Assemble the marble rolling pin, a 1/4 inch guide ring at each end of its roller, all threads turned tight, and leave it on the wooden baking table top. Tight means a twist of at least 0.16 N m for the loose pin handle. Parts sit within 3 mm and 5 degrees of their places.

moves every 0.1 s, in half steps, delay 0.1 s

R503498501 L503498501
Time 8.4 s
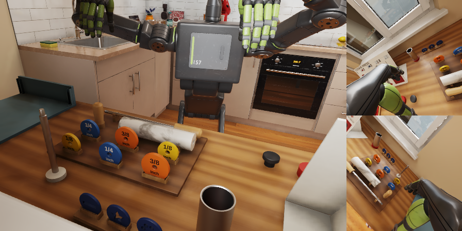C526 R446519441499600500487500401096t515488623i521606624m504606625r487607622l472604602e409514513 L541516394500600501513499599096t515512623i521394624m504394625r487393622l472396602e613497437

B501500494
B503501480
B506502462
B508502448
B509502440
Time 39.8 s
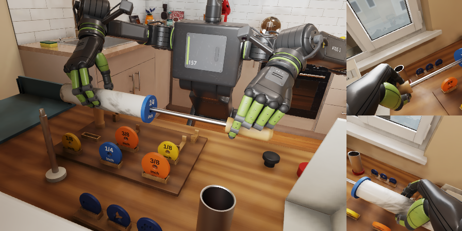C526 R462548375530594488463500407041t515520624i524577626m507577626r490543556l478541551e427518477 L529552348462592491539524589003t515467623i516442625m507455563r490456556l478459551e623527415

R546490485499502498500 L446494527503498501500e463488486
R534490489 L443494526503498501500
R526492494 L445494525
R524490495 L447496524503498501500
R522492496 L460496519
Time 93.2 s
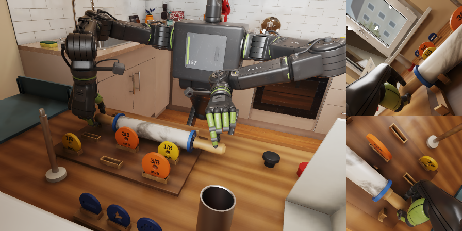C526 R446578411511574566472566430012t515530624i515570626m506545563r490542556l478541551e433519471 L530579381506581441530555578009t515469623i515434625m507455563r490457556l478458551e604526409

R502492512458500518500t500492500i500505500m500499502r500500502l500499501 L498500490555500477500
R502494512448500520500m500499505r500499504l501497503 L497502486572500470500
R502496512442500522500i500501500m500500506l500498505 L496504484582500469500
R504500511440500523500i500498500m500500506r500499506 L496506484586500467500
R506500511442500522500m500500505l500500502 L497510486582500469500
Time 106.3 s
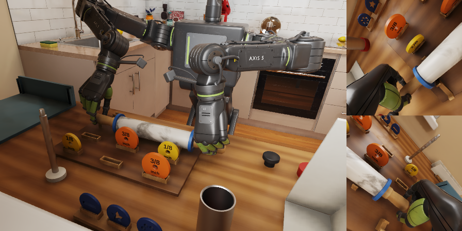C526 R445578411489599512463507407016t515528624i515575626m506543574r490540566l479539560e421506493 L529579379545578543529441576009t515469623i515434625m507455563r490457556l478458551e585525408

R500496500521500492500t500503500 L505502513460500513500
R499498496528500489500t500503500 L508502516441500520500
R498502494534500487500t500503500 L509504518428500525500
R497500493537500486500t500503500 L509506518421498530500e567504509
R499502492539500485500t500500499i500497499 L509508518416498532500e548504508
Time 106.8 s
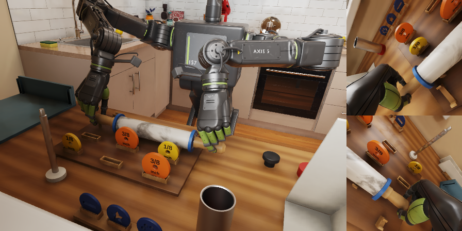C526 R445578411496595531464528411012t515532624i515575626m506543574r490540566l479539560e424507487 L529579380533594508535480591009t515469623i515434625m507455563r490457556l478458551e599523409

R499502492539500485500t500505498i501492499m500500499r500500499l500500499 L509510518416500532500e527520503
R497502493539500485500t501510497i502488498m500500497r500500497l500500497 L507512519418500531500e500540496
R498502494536500486500t501513496i501487498m500500497 L506512517426500530500e486550492
R499502496530500489500i501489498m500500497r500500497l501500497 L505510513437502526500e478550493
R499500498521500492500m500500497r500500497 L502508510455500517500
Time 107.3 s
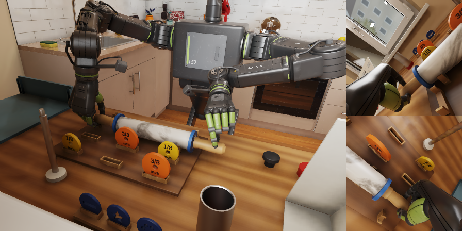C526 R445578411509577563471562427010t515533624i515572625m506543571r490540563l479540558e433513473 L530579381507580440529555578009t515468623i515434625m507455563r490457556l478458551e604529409

Rm500500497r500500497l501500498 L500504506478500509500
Rm500500497r500500497l500500498
hold
Rm500500497r500501497l500500498
hold
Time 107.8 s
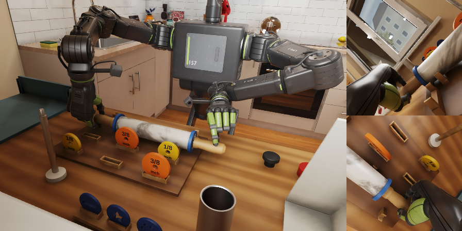C526 R446578411512571569473570433009t515533624i515572625m506543567r490540559l479540554e436516469 L530580381501567426525572565009t515468623i515434625m507455563r490457556l478458551e602534408

R501498502t501506498i501494499m500500499r500500499 L501498502t502491497i502511497
R503496503t500501500i500499500m500500502r500499502l500500501 L503496501t500501500i500501500
R504494505498500501500t500498500i500502500 L503494501502500499500t500502500i500498500
R504494505496500500500t500496500i500504500r500500501 L503494501508500499500t500504500i500496500
R501496504491502499500t500488500i500506500m500500502r500500502l500500502 L502496499516500496500t500509500i500492500m500501503r500501502l500501501
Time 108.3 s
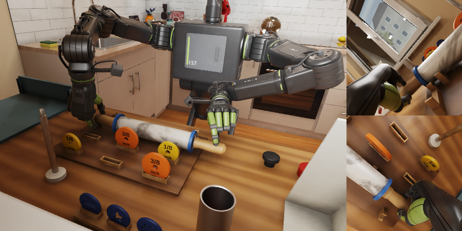C526 R446578411512571569473569433012t515532624i515574625m506543566r491540559l479540554e436515469 L530580381501567426525571565012t515471623i515432625m507455563r490457556l478458551e602534408

R501498504485504499500i500506500m500500505r500500504l500500503 L502496499523500493500t500510501m500501506r501504504l501503503
R501498504481504501500t500492500i500501500m500500505l500499504 L499496498533500492500t500507501i500497500m500500506r500501505l500501504e517472504
R502498506478504500500i500496500m500500504r499501503 L499498498541502491500m500500506r500501503l500501503
R502500506474504499500m500500503r499500502 L500498496547502489500m500500505r500499504l500499504
R503502507470506499500r500500502l501500501 L500500494554502486500
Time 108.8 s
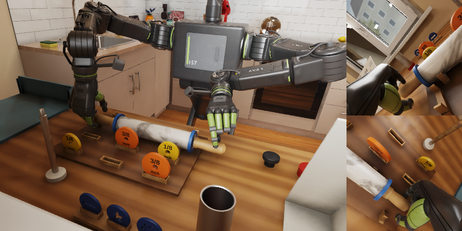C526 R446578411513580558471559425026t515520624i515578625m506543572r490540563l478539558e430513476 L530580381506584446529551581025t515481624i515425625m507456570r490459561l478460555e607528410

R505500507465506498500r500500502e463490555 L500500494560500484500m500500502r500499503
R505500507461506498500e464490558 L498502494563500485500r500500502l500500501
R503502507463508499500l500500501 L498504494563502485500
R503504507465508498500 L498504494563502485500r500501501
R505502507470506499500 L500504496556502485500r500501501l501501501
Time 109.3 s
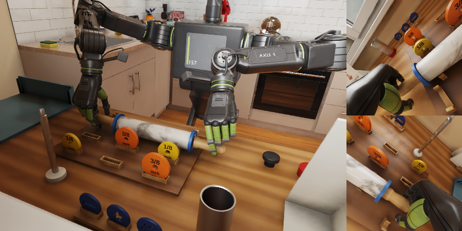C526 R447579411516594529467533411025t515519624i515575625m506543574r490540566l479539559e420511491 L530582381519598496534497594026t515481624i515425625m507456574r490459565l478460558e607523410

R504500505474504499500 L501506497549502488500e463502493
R502500506478504500500 L499504498541502491500
R502502506482502498500 L499502498533500492500l500500501
R504500505487502499500 L502502499525500493500
R503500503491502499500 L503502501518500495500
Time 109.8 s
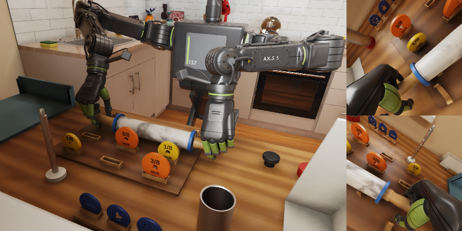C526 R447581411518598505464512407025t515519624i515575625m506543574r490540566l479539560e415513500 L530583381530588537532454583025t515481624i515425625m507456574r490460566l479461559e597523408

R503498501494502500500t500504500i500495500 L503502501510500498500t500495500i500505500
hold
Rt500504500i500495500 Lt500495500i500505500
R501498502t500504500i500495500 Lt500496500i500505500
Ri500499500 Lt500496500i500505500
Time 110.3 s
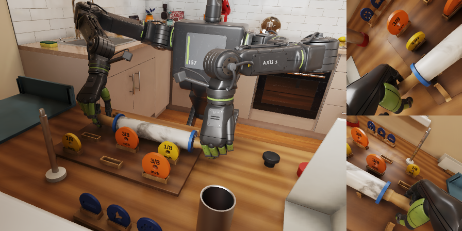C526 R447581411518598500463507407019t515523624i515571626m506543574r490540566l479539560e414514502 L530583381531584545531446579018t515476624i515430625m507456573r490460566l478460560e595525408

Rt500504500 Lt500496500i500505500
Rt500504500 Lt500495500i500506500
Rt500504500 Lt500495500i500501500
Rt500504500 Lt500495500
Rt500504500 Lt500495500
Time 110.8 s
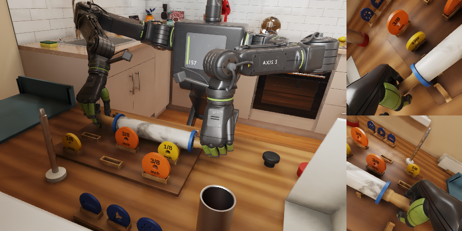C526 R447581411518598500463507407013t515529624i515571626m506543574r490540566l479539560e414514502 L530583381531584545531447579009t515470625i515435626m507456573r490460566l478460560e595525408

Lt500495500
Rt500503500 Lt500495500
Rt500503500 Lt501489496i502514496r500500499l501500499
Rt500503500 Lt502477490i504526490m500500497r500500497l501500497
Rt500504500 Lt504468483i507534483
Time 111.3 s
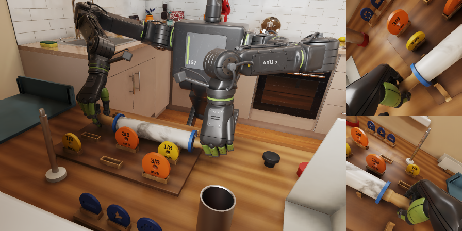C526 R447581411518598500463507407008t516534624i515571626m506543574r490540566l479539560e414514502 L530583381531584545531447579003t515465625i515436625m507456573r490460565l479460559e595525408

Rt500505498i501492498l500500499 Li506531485m500500497r500500497l500500497
Rt502517493i503479494m500500498r500500498l500501498 Lm500500497r500500497
Rt503528487i504468488m500500497r500500497l501500497 Li505528487m500500497l501500498
Rt504531484i505467486m500500497r500500497l501501497 L501494502498500501500m500500497r500500497l501499498
R503494501502500499500i502469487m500500497r500500497 L501494502496500501500
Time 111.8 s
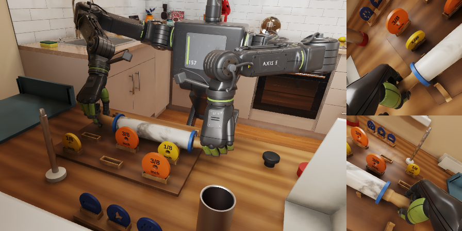C526 R447581411518598501463507407003t516536624i519567625m506543571r490540564l479539558e414514502 L531583381532584545531446579000t516461623i517441624m507455566r490460561l479460555e595525408

R501492502506498498500m500500497r500500497l501500498 L501492502493500503500t503472486m500500498r500499497l500500498
R500492500509500496500m500500497r500500497l500500498 L503490501487500505500
R500490500515500494500t506530485i505472488m500500497r500500497l500500498 L503490501479498508500i504528486m500501499l500500498
R500488500521500492500 L503490501472500511500
R500490500524500491500t506529486m500501497r500501497l500501498 L503488503469500514500r499499499l500499499e537488507
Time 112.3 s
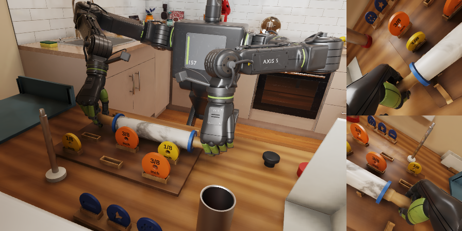C526 R447581411521597509464516408001t514538623i516565625m506544566r490540560l479540554e415513499 L530583381529588537532455583000t517461622i517441624m507454563r490459557l479460552e598524408

R500492500525500488500 L503490503467500515500e535488508
R500494500525500488500 L501492504468500512500
R500494500524500491500i502471487r500501499l500501499 L501494504468498512500r500499499l500499499
R500494500524500491500e521500460 L501494504468498512500
R500496500526500490500 L502494506468500512500
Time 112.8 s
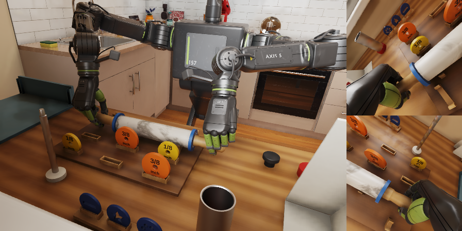C526 R448580412530590531466540415002t516539623i518565625m506545563r490541557l478541552e419514491 L530583380518598509536485592000t516461622i517441624m507454563r490458556l478459551e607522410

R500494500524500491500r499501499 L502494506469500514500
R500496500524500491500 L503494503469500514500
R500496500524502491500 L503494503468500512500
R498496501526502490500 L501494504468500512500
R498496501521500492500 L501494504476500509500
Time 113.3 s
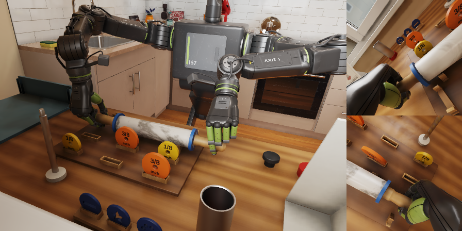C526 R448580412538577551471562427002t516539623i518565625m506545563r490542556l478542551e425516481 L530583380507598481536515592000t516461623i517442624m507454563r490457556l478458550e612525411

hold
hold
hold
hold
L501492502499500503500
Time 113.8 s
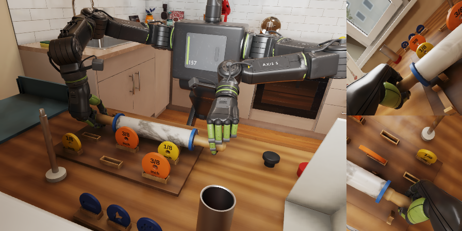C526 R448580412541571558474570434002t516539623i518565625m506545563r490542556l478542551e427518477 L530583379504596471535526590000t516461623i517442624m507454563r490457556l478458550e613527412

Rt505527487r500501500 Lt503473487i504526488
R501494502t503513495i501486496 L503494503500500500500t501486495i501513495
R504494505500500500500t500499500i500501500r500499500 Lt500501500i500500501
R504494505498500501500t500498500i500502500r500499500 L503494503504500499500t500502500i500498500e498488501
R503494503493500503500t500496500i500503500 L503494501509500496500t500503500i501496500
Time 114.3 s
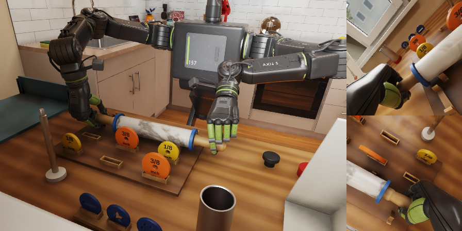C526 R448580412541571558474570434003t516538623i518567625m506545563r490542556l478542551e427518477 L530583379503595470535527590001t516463623i516441624m507455563r490457556l478458550e613527412

R501494504485500506500t500483501i500507500m500499503r500499502l500499501 L501494502515500494500t499512500i500489500m500500502r500501502l500501502
R501496504479500508500t499484501i498509500m500499506r500499504l501497503 L501496502522500491500t499515500i500486500m500501507r500501503l500501503
R501498504474500510500t499488501i498509500m500500506l501498505e480482533 L500498500532500488500t499515500i499486500m500502508r500502507l501502506
R501500502470502511500i498502500m500500506r500500506 L499500498538502488500t500506500i499497500m499501507r500501506l501501503
R500500504464502514500i499496500m500500505 L499500498544502486500t500500501m499500504
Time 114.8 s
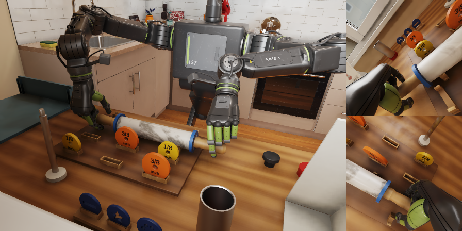C526 R448580412536581547470558424025t515521624i516579626m506544568r490541560l479539555e423515483 L531583380510599487536508593026t515481624i516423625m507456569r490459560l478460554e612524411

R502500506459500516500t500499500i500495500m500499504r500500504l500500502 L499500498549500482500t500498500m500500503r500500502l500500502
R502498506459500516500 L499500498549500482500r500500502
R501500504464500514500r500500502l500500502 L500500500544502486500m500500501r500500502
R503500503470500511500e488494530 L500500500536502488500r500500502l500500502
R503498503476500509500l501500501 L500500500530500489500
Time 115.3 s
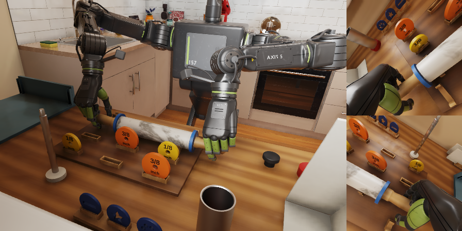C526 R448581411524596516464524410025t515519624i515575626m506543574r490540565l478539558e417512497 L531583380525593528535465587025t515481624i515425625m506457574r490460565l478460558e602523409

R503500503481500507500m500500501 L501500502522500491500
R501500504487500505500i500499500 L501500502515500494500l501501501
Rt500504500i500495500 L503500501507500497500t500496500i500504500
R503498503498500501500
R503498501t500504500i500495500
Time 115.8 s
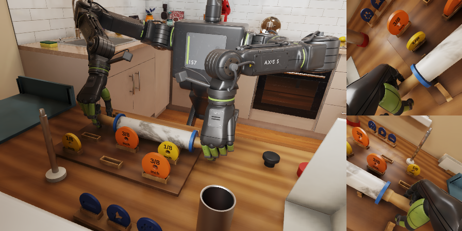C526 R448581411518598501464507407023t515520624i515573626m506543574r490541566l479539559e415512501 L530583381531584545532446578024t515480624i515426625m506457574r490460566l479461560e595524408

Rt500504500i500495500 Lt500497500i500503500
Ri500494500 Lt499497500i499503500
Rt500504500i500499499 Lt499497500i499503500
Rt500504500i500500499 Lt500497500i500504500
Rt500504500 Lt500497500i500504500
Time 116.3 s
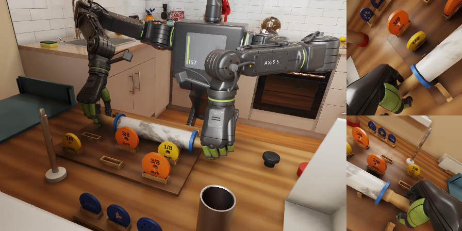C526 R448581411518598500464507407015t515526624i515568626m506543574r490541566l479539559e415512502 L531583381531584545532446578016t515475624i515431625m506457574r490460566l479461560e595524408

Rt500504500i500501500 Lt500497500i500504500
Rt500504500 Lt500497500i500504500
Lt500497500i500504500
Rt499504500 Lt500497500i500504500
Lt500501500i500501500
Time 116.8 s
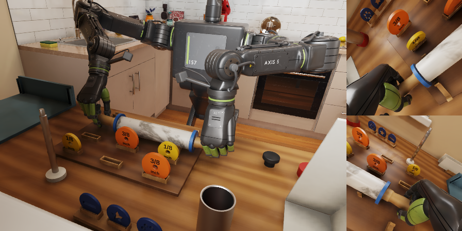C526 R448581411518598501464507407010t516532624i515570625m506543574r490541566l479539559e415512501 L531583381531584545532447578009t515471624i515436625m506457574r490460566l479461560e595524408

Rt500499500 Lt501492498i502509497m500500499r500500499l500500499
Rt501512496i501487497m500500498r500500498l500500499 L501498502t502481493i504521492m500500497r500500497l500500497
Rt503525490i503474492m500500497r500500497l500500498 Lt503470487i505530485m500500497l501500497
Rt504532485i505468487m500500497r500500497l501500497 Lt503471487i505529486m500500497r500500497
Rt503527487i504474490m500500497r500500497 Lt503472487m500500497r500500497l501499497
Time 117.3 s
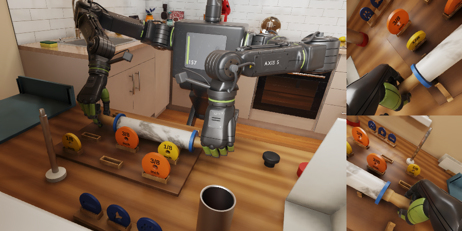C526 R448581411518598501464507407005t515535624i515566625m506543572r490541565l479539558e415512501 L531583381531584545532446578001t516465623i517442624m506457570r490460564l479461557e595524408

Rt503523491i504480493m500500497r500500497l501501498 L501492502498500501500t503472487m500500497r500500497
R501494502502500499500m500500497r500500497l500500498 L503492501496500501500m500500497r500500497l500500498
R501492502506500498500m500500497r500500497l500500498 L503492501493500503500m500500497r500500497l500500498
R500492500509500496500t502523490i503478492m500500497l500500498 L503492501487500505500
R502490499515500494500t502526488i503475490m500500497r500501497l500501498 L503490501478500509500e526486505
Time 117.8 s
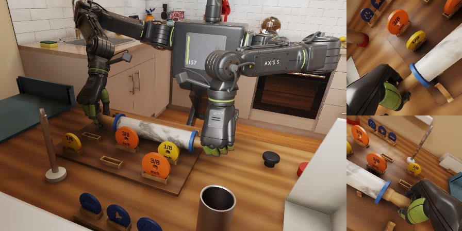C526 R448582411519598503464510407003t516537623i517565625m507544567r490540560l479539554e415512501 L531584381531585543532448579000t516463622i516444623m506455564r490460559l479460554e596524408

R500490500522500491500t501523490i502477491m500500497l500501498 L503488503471498513500i505524488m500500499r500499498l500499499
R500490500526500490500t502525489i502474490m500501498r500501498 L504488505469498514500
R500492500526500490500t502527487i503471488r500501498l500501499 L503492503468498512500
R498494501524500491500t504529486i506470487 L503494503468498512500r499499499l500499499
R498494501524500491500t504528486r499501499l500501499e519500465 L503494503468500512500
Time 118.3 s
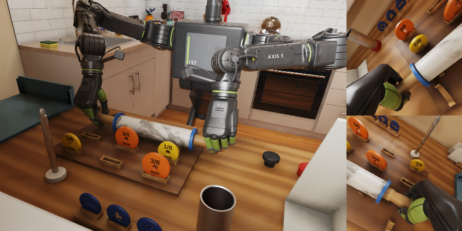C526 R448581411527594523465531412001t515538623i515565624m507545563r490542557l478541551e418512494 L531583380522595520536473589000t516463622i516445623m506454563r491459557l479459552e605522410

R498494501526500490500t503525488i504473489r499501499 L503494503468500512500
R498494501526500490500t504528486i506471487 L503494503469498514500r500498499e524502506
R498496501524500491500r500501500 L503494503469498514500
R497498499524502491500 L503492503468498512500
R497496499526502490500 L503494503468498512500
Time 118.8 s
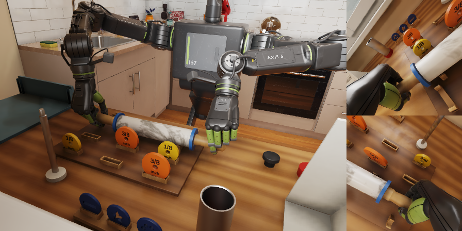C526 R448580412535583544469554422001t515539623i515565624m507545562r490543556l478542551e423513485 L530583380510599492537504593000t516463622i517445623m506454563r490457556l478458551e612523412

R498496501526500490500 L503494503468498512500
R499496503519500493500 L503494503476500511500
hold
hold
hold
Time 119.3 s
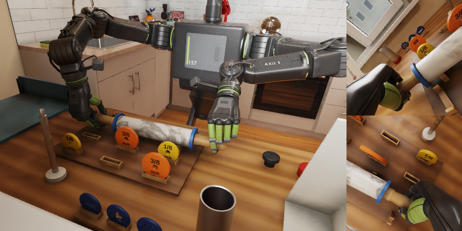C526 R448580412541570558474570433001t515539623i515565624m507545562r490543556l478542551e428517477 L530583379501596471535527590000t516464622i517445623m506454562r490457556l478458551e615526412

hold
R501494502t503525488i505473489 L503494501t502476490i504520490
R503494503t501512496i502487497 Lt501489496i502510496
R504494505496500501500t500499500i500501500 L503494501506500498500t500501500i500499500
R503494503491500504500t500497500i500502500 L503492501513500495500t500502500i500498500
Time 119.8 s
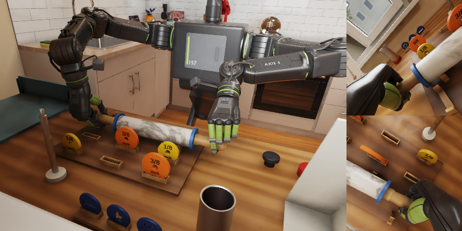C526 R449580412541571558474570433002t515538623i515566625m507545563r490543556l478542551e428517477 L530583379501596471535527590000t516464622i517445623m506454562r490457556l478458551e615526412

R501494504483500506500t500495500i500503499 L501492502521500492500t500503500i500497500e491480499
R500494504478500509500t500484501i500507500m500499503r500499502l500499501 L501494502530502489500t499512501i499487501m500501503r500501502l500501502e487478499
R500496504472502511500t500485501i500509500m500500505r500500504l501498505 L500496500539502485500t499514501i499485501m500500504r500502506l501503503
R501498504466502513500t500488501i500508500m500497508r500499504l500499504e477480545 L500498500547500482500t499514501i499485501m500500506r500501504l501502505
R501500504461500515500i500502500m500499508r500497504l500500504 L499500498552500478500t499505500i499494500m500500506r500503504
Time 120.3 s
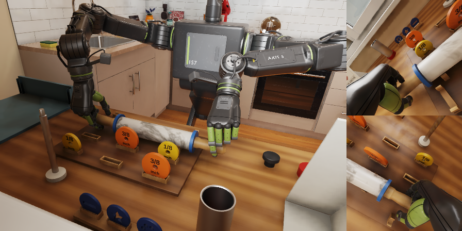C526 R449580412536582545470556423021t515525624i515577625m507544566r490542558l478540552e423514484 L531583379510599493537503593020t516477624i516430625m506455565r490458558l478460553e612522412

R501500504460500518500i500495500r500498504l501499504 L499502496555502477500t499500500i499500500m500500505r500502504l500500502
R501500504461502515500r500499505 L497504499554502479500t500498500i500503500m500501504l500500502
R502500506466500513500m500501502l501499503 L498502501549502482500m500501503
R502500506472500511500 L500500500539500485500r500500502l500500502
R501500504478500509500m499501502r500500501 L503502501532500488500r500499502
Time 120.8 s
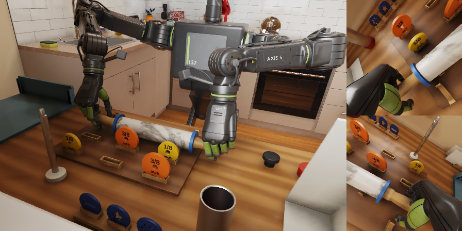C526 R448581411523596514464521409025t515519624i515575625m507543574r490540565l479539559e417511497 L531583380529588539534453582026t515482624i515425625m506456573r490461564l479461557e598522409

R501500504485500506500e490514514 L503500501521500492500l500500502
R503500503491500504500t500505500i500496500 L501500502513500495500t500496500i500504500m500500501
Rm500499500 L501500502507500497500
R503500501498500501500i500496500 Lt500496500i500504500e494492502
Rt500504500i500501500 Lt500497500i500504500
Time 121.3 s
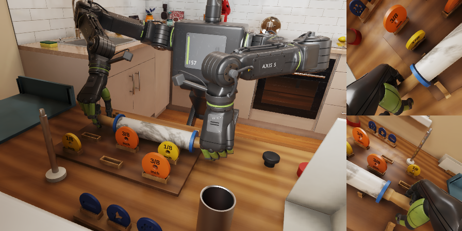C526 R448581411518598501464507407021t515523624i515573625m506544575r490540566l479539560e415512501 L531583381535576554530436571021t515479624i515428625m506457574r490460566l478461560e590524408

Rt500504500 Lt500497500i500504500
Rt500504500m500501500 Lt500497500i500504500
R501498502t500504500 Lt500497500i500504500
Rt500504500 Lt500496500i500504500
Rt500504500 Li500504500
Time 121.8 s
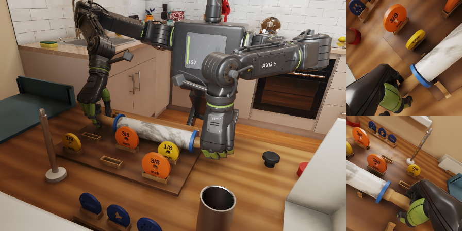C526 R448581411518598500464507407016t515528624i515574625m506544574r490540566l479539560e415512501 L531583381535577554530436571014t515474624i515434625m506457574r490460566l478461560e590523408

Rt500504500 Lt500502500i500504500
Rt500504500 Li500505500
Rt500504500 Lt500496500i500504499
Rt500504500 Lt501484496i502513495m500500498r500500498l501500498
Rt500504500 Lt502473491i504524489m500500497r500500497
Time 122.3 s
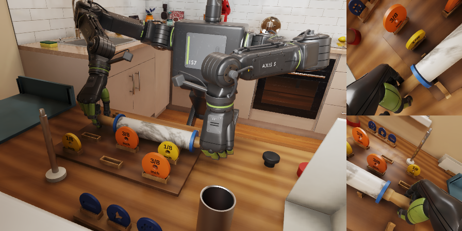C526 R448581411518598501464507407010t515534624i515574625m506544574r490540566l479539560e415512501 L531583381535576554529436571011t515473624i515438626m506457574r490460566l478461560e589523408

Rt500504500 Lt503469486i506530484m500500497r500500497l501499497
Rt500504500 Lt503472487i501527485m500500497r500500497
Rt500504498i500495499 Lt503472488i498526486m500500497r500500497l501500498
Rt501517493i502481496m500500498r500500498l500501498 Lm500499498r500500497l500500498
Rt503528486i504470491m500500497r500500497l501500497 Lt505474488i504525487m500499498r500500497l500500498
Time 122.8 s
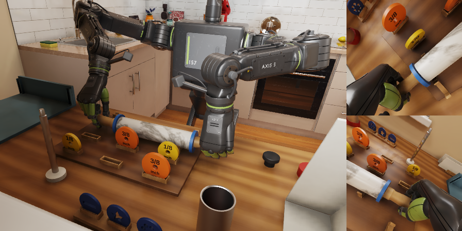C526 R448581411518598500464507407005t515539625i515574625m506544574r490540566l479539560e415512502 L531583381535576554529436571000t515464622i518445623m506455566r490460562l479460556e590523408

Rt504531483i505468488m500500497r500500497l501500497 Lt505473488i504524488m500500498r500500497l500500498
Rt503525488i503476493m500500497r500500497l501500497 L503494501498500501500
R503494501500500500500t502521490i501480494m500500497r500500497 L503494501496500501500i504522489r500499498l500499498
R501492502501500497500t503523489i500479493m500500497r500500497l500500498 L503494501494500502500
R501492502507500495500r500500497l500500498 L503492501491498504500
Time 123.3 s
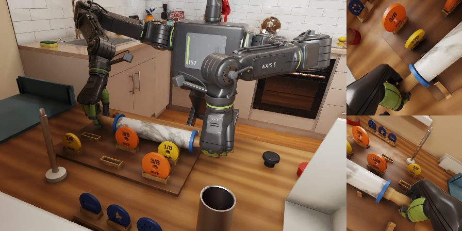C526 R448582411518598501464508407002t515540623i516569625m506545568r490540561l479539555e415512501 L531583381535577554530437571000t516464622i517447622m507454563r490460558l479460553e590523408

R498490501513500495500t504526487i503476492m500500497l500501498 L503490501485498506500t504474488m500501500r499499499l500499499
R500490500519500493500t505529485i504474491r500501498l500501498 L504490500476498509500
R500490500524502491500t505530484i504472490m501500497r500501498 L505490502469498514500
R500490500526502490500i504473490l500501499 L505490502467498515500r500499499
R500492500526500490500r499501499l500501499 L503492503466498513500
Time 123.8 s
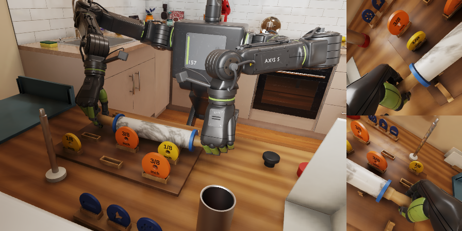C526 R448581411524596515464523409001t515541623i515568624m506546564r490541558l479540552e417512497 L531583380530587540533451581000t517464622i517446622m507454562r490458557l478458551e597521409

R497492499524500491500 L503492503466498513500
R497494499524500489500 L503492503469498514500
R500494500524502489500t504527486i501476491r500502499l500501499 L503492503469498514500
R500494500525502488500t504530484i501473490 L503494503469498514500
R498494501526500490500t504528486i501476491 L503494503469498514500
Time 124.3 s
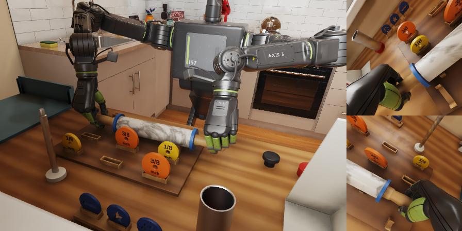C526 R448581412532587537468547418001t516541623i518568625m507546563r490542556l478542551e421514488 L531583380519597513537481591000t517464622i517447622m507454562r490458556l478458551e607520411

R498496501524500491500t504529485i502475491 L503494503469498514500e519502506
R498496501524502491500t505530484i503473490 L503494503468498512500
R498496501524502491500 L501492504470498511500
R498496501515502494500 L501492504480500510500
hold
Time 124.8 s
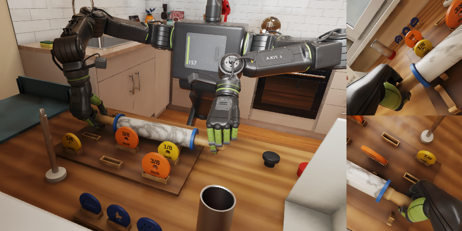C526 R448580412540572556473568432001t516541623i516567625m507546562r490543556l478542550e427517478 L530583379508599485537511592000t517464622i517447622m507454562r490458556l478458551e612522412

hold
hold
Rt505529485i504475490 Li504520490r500499500
R501494504500500500500t502515494i502487496 L503494501t502487495i502510496
R503494503t500499500i499500500m500500501 L505494502500500500500t500501500i501500500m500500501r500501500
R505494502494502502500t500498500i499502500 L505494502506500498500t500502500i500498500r500501500
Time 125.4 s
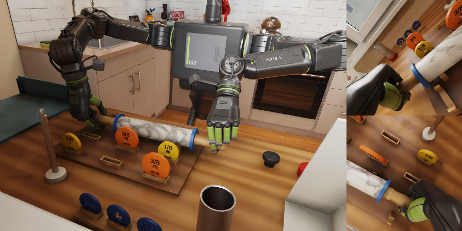C526 R448580412540571558474570433002t516540623i517568625m507546563r490543556l478542550e427518477 L530583379506598482537515592000t517465622i517446623m507454562r490457556l478458551e613522412

R503494503489502504500t500496500i499503500 L501494502511500496500t500503500i499497500
R501494504483500506500t500481500i500509500m500499503r500498502l500498502 L499494503519500493500t499511501i499488501m500501503r500501502l500501501
R501496504479500508500i500510500m500499506r500499504l500499503e485484527 L499494503526500490500t499514501i499484501m500500504r500501504l501503503
R501498504472500511500t499486501i500508500m499500506r500497504l501498506 L500496500534500487500t498514501i498484501m500501506l501502505
R500500504467502515500i499501500m499499505r500499506l501500504 L499500498539502485500t499506501i499492501m500500506r500501506l500501503
